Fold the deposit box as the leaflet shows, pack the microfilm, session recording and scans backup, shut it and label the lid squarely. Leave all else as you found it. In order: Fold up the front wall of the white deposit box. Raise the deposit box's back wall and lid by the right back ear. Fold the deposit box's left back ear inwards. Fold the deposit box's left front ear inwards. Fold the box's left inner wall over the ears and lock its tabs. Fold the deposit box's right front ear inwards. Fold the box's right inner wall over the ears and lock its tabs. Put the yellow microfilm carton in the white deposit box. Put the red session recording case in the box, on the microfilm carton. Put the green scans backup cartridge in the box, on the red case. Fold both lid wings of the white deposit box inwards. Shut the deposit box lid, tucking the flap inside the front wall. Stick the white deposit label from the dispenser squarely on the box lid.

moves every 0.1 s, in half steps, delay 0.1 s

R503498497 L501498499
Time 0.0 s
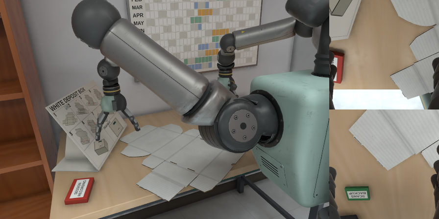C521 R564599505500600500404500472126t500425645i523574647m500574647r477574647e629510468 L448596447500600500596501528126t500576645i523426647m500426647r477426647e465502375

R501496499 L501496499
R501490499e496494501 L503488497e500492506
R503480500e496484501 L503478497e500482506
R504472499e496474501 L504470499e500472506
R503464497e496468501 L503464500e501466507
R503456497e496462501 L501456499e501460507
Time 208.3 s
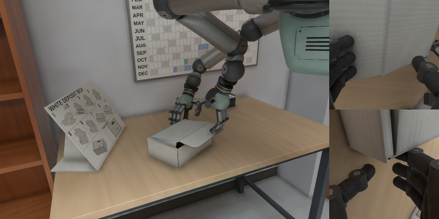C521 R508617505460576449446436446022t500479645i523519646m500519646r477519647e596515519 L535596464467590530434456561075t500547645i523454646m500455646r477455646e504488422

L475476520497500497500
L475480520497500497500
L487486512
Ri500500501
L500498497
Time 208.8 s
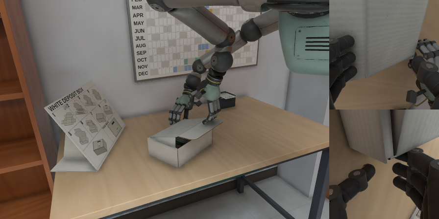C521 R508618505461576449446436446022t500479645i523519646m500519646r477519647e597515519 L529590469470591527433459562075t500547645i523455646m500455646r477455646e499483418

hold
hold
Ri500501500
L500500494
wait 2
L500500497
hold
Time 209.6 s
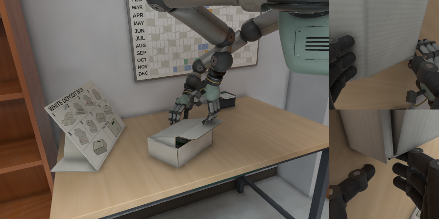C521 R508618505461577449446436446022t500479645i523519647m500519646r477519647e597515519 L529591469469591527433459562075t500547645i523455646m500455646r477455646e499483418

hold
L499486499499500496500t500503500i500497500m500497500r500497500
L496472501496500493500t500502500i500499500m500498500r500498500
L493466504493500493500t500505500i500496500m500496500r500495500
Ri500500499 L493470504493500493500t500501500i500499500m500499500r500499500
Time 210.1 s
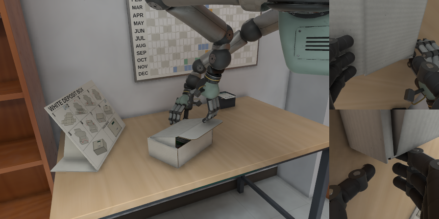C521 R508618505461576449446436446022t500479645i523519647m500519646r477519647e597515519 L528588469472592526432462562077t500548645i523453646m500453646r477454646e498482416

L494470505492500491500t500504500i500496500m500496500r500496500
L494470505492500491500t500501500i500499500m500499500r500499500
L494470503493500493500t500504500i500496500m500496500r500496500
L497474500493500493500t500501500i500499500m500500501r500499500
L499474499493500493500t500504500i500496500m500497500r500496500
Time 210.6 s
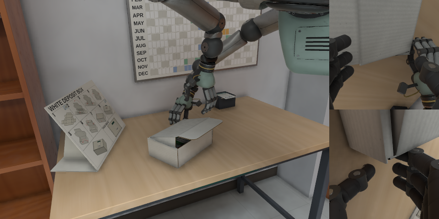C521 R508618505461576449446436446022t500479645i523519646m500519646r477519647e597515519 L527581471479596519429472565084t500551645i523450646m500450646r477450646e495477413

Ri500500501 L499474499493500493500t500501500i500499500m500500501r500499500
L500476497493500493500t500504500i500496500m500496500r500496500
L502478496493500493500t500501500i500499500m500499500r500499500
L502478496495500491500t500504500i500496500m500496500r500496500e500482494
L502480496495500491500t500501500i500499500m500499500r500499500e504476496
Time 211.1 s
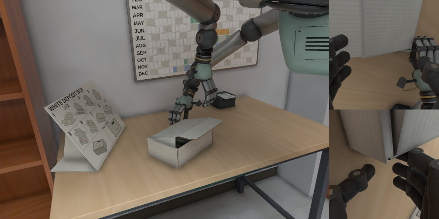C521 R508618505461576449446436446022t500479645i523519647m500519646r477519647e597515519 L527574471486598512428481566090t500554645i523447647m500447647r477446646e494474411

Ri500499500 L505486493493500493500t500505500i500496500m500496500r500496500
L509494489495500494500t500501500i500499500m500499500r500499500
L513498485496500496500t500505500i500496500m500496500r500496500
L515500484496500496500t500501500i500499500m500499500r500499500
L513500485495500494500t500505500i500496500m500496500r500496500
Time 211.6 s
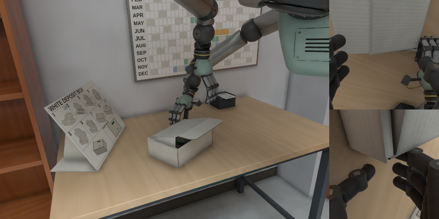C521 R508618505461576449446436446022t500479645i523519647m500519646r477519647e597515519 L528572469492599507427489567096t500558645i523443647m500444647r477443647e494471410

L513500485495500494500t500501500i500499500m500499500r500499500
L513500485496500496500t500504500i500496500m500496500r500496500
L513502485496500496500t500507500i500494500m500493500r500494500
L509500489t500510500i500490500m500490500r500490500
Lt500511500i500491500m500490500r500489500
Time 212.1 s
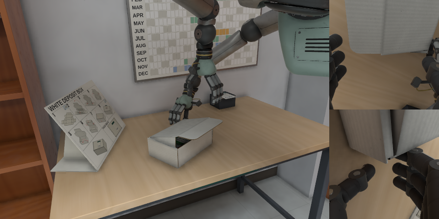C521 R508618505461576449446436446022t500479645i523519647m500519646r477519647e597515519 L532572466497600503426495567106t500563645i523439647m500438647r477438647e493472410

Ri500500499 Lt500507500i500492500m500492500
Lt500505500r500496500
Lm500499500
hold
hold
hold
